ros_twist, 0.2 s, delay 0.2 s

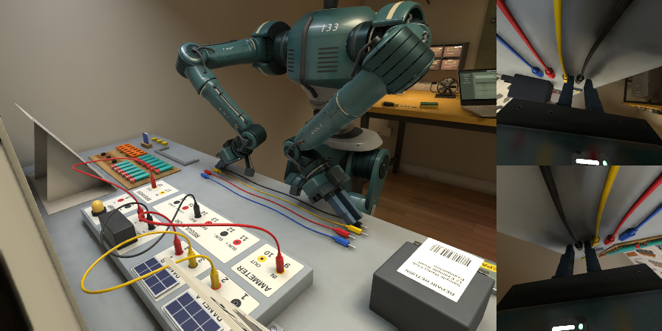R 320 -226 15, 6 -78 -63, 100 6 1, 20. L 325 269 18, 3 77 -64, -100 2 -1, 20. Base. Camera 860 531 397, -61 -69 -39, -73 68 -7

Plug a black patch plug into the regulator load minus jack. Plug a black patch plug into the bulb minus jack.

right_twist: {linear: {x: 0.000, y: 0.000, z: 0.000}, angular: {x: 0.00, y: 0.00, z: 0.00}}
right_gripper: {position: 0.000}
left_twist: {linear: {x: 0.000, y: 0.000, z: 0.000}, angular: {x: 0.00, y: 0.00, z: 0.00}}
left_gripper: {position: 0.000}
cmd_vel: {linear: {x: 0.000, y: 0.000}, angular: {z: 0.00}}
